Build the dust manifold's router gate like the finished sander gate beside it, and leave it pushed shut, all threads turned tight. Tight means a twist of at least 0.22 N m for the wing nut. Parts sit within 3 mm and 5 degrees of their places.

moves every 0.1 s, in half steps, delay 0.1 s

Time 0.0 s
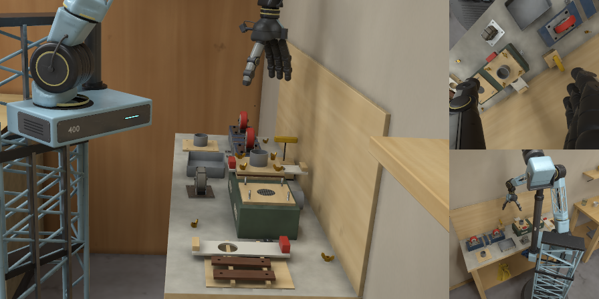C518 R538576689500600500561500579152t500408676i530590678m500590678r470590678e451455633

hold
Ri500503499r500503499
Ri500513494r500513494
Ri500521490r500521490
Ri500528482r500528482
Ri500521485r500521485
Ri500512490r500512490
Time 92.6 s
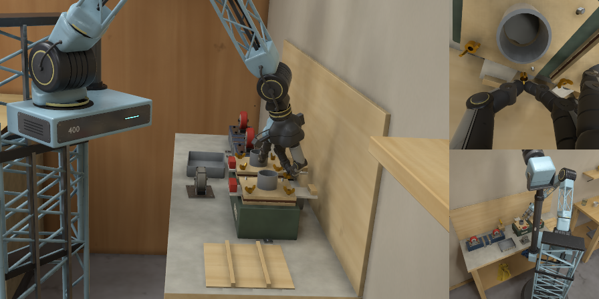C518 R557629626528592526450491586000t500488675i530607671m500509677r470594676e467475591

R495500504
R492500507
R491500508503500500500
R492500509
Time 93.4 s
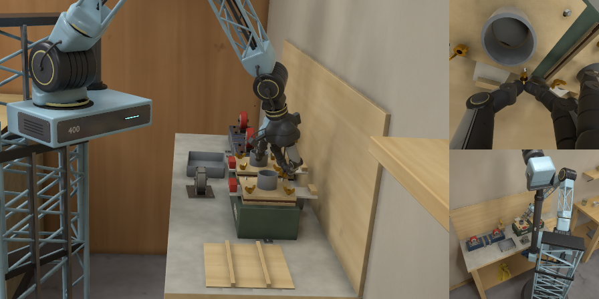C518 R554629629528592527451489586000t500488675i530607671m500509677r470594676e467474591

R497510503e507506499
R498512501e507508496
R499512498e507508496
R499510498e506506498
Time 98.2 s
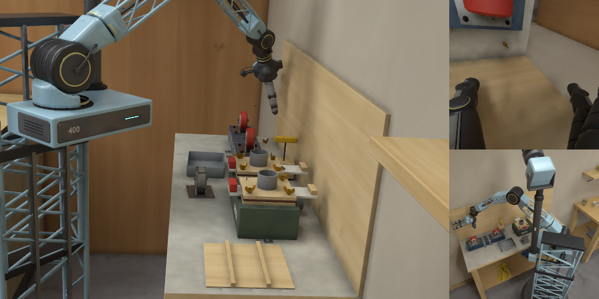C518 R556616815525585546487455589152t500407676i530625657m500591678r470624657e471497706

R503586584507506499500e506594566
R503598558506504500500e510590552
R499598535
R503580510
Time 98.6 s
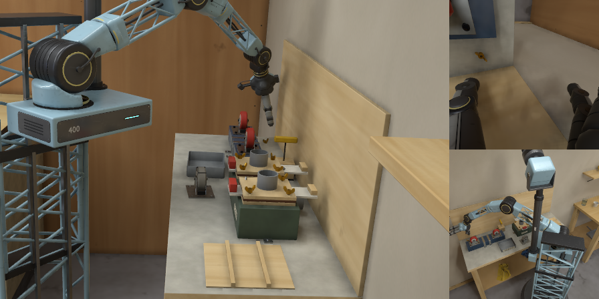C518 R556634832525584548490453587152t500407676i530625657m500591678r470624657e473517721

R503556500
R502528496
hold
hold
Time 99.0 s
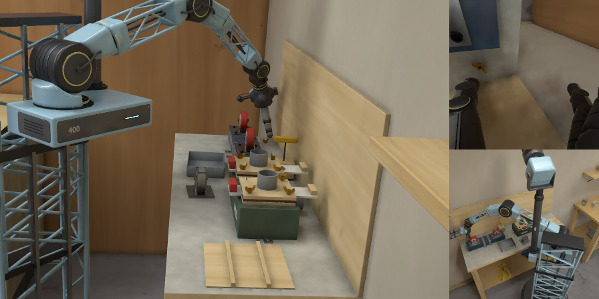C518 R557644833526583549490452587152t500407676i530625657m500591678r470624657e475526723

hold
R497502503495502497500
R495504507491504492500
R494514508492502494500
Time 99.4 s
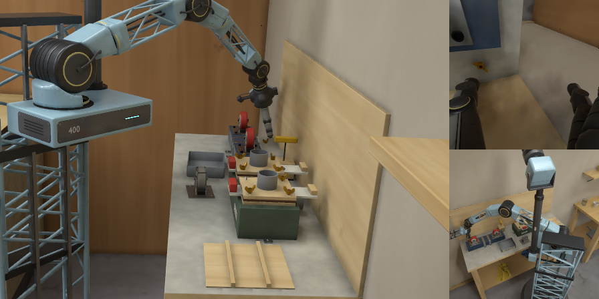C518 R556645833527584547490454588152t500407676i530625657m500591678r470624657e474526724

R497524503495502497500
R503528497497502497500
R498524501
R497520500
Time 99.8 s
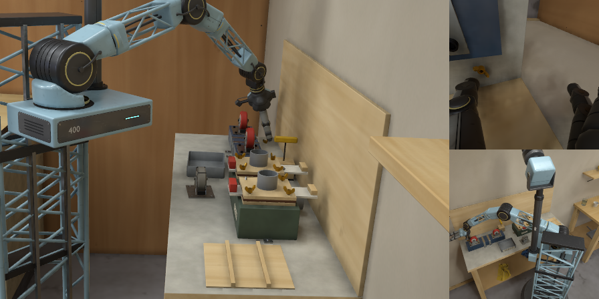C518 R556649833530585544490457590152t500407676i530625657m500591678r470624657e470530729

R499518498
R498512501
R495504507
R492502509
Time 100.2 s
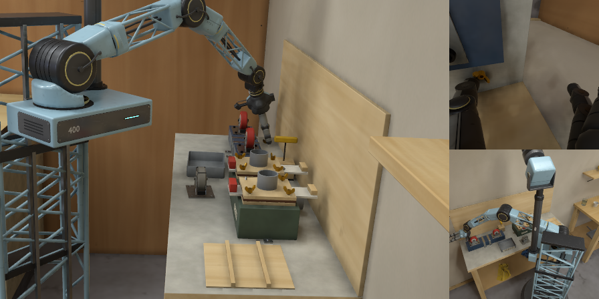C518 R556652834530585544489458590152t500407676i530624657m500591678r470624657e470532730

R490502513
R487500516
R486500517
R485500516
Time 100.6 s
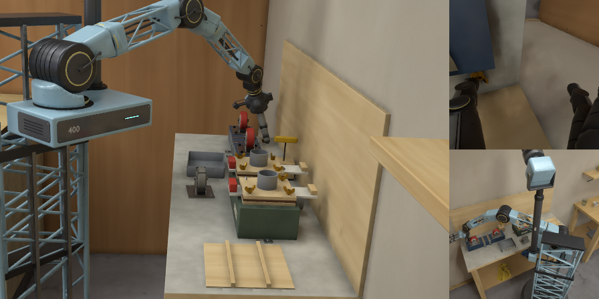C518 R554653837530585543489458590152t500406675i530624657m500591678r470624657e468533731

R485502513t500502501
R487502509
R490502506
hold
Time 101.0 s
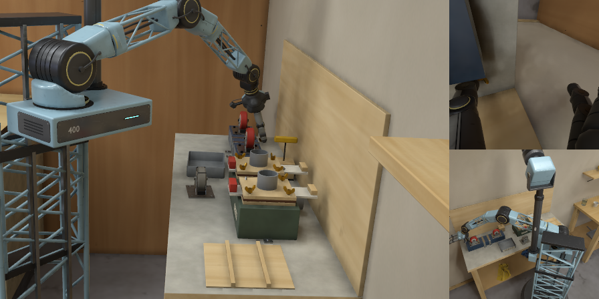C518 R551653839530585543489458590152t500407676i530624657m500591678r470624657e466534733

R497498500
R503486497
R510470497
R519464497
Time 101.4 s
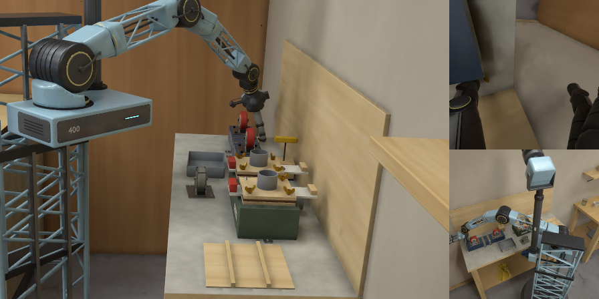C518 R551651839530585544489458590152t500408676i530624657m500591678r470624657e466533733

R523468499t500499500
R517482501
hold
hold
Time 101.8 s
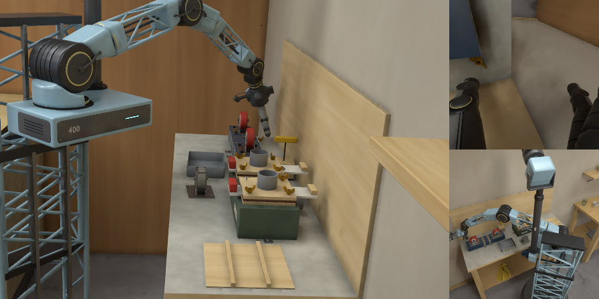C518 R555646839530585544490457590152t500407676i530624657m500591678r470624657e468532732

hold
R499496496498498501500t500502500m500498500
R498494494496498501500t500506500m500495500
R499492493496498501500t500509500m500491500
R498492494496498501500t500510500m500490500
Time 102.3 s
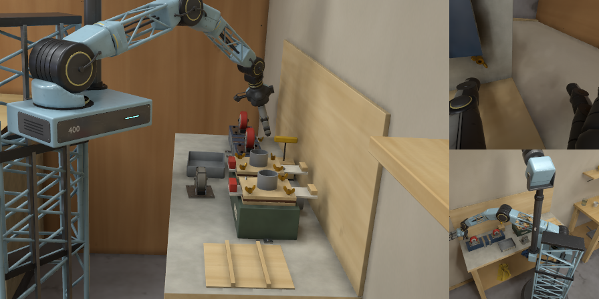C518 R555645838529585543489458590152t500409677i530624657m500588678r470624657e468531731

R502492493494498502500t500510499m500489499
R499492493494498502500t500509499m500490499
R498496489490496503500t500507499m500489500
R498496483485494505500t500506499m500490500
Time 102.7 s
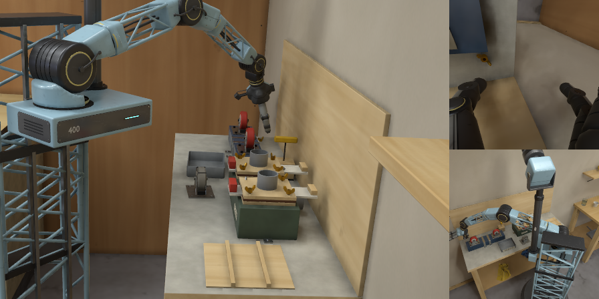C518 R554644837527587540488462592130t500421676i530624657m500575678r470624657e468531731

R500498479483494504500t500506500m500489501
R500498479483494504500t500507500m500488500
R497500479484494506500t500508500m500488500
R499500477484494506500t500509500m500489500
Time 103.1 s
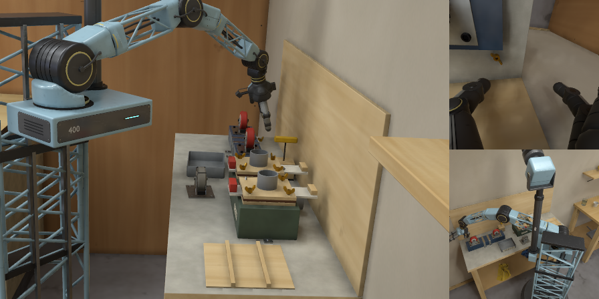C518 R554644833523592531485472595111t500428676i530624657m500562678r470624657e468533732

R500508482485496505500t500509500m500489500
R498516486485496505500t500509500m500489500
R498522486487496503500t500509500m500488500
R500524484490496503500t500509500m500488500
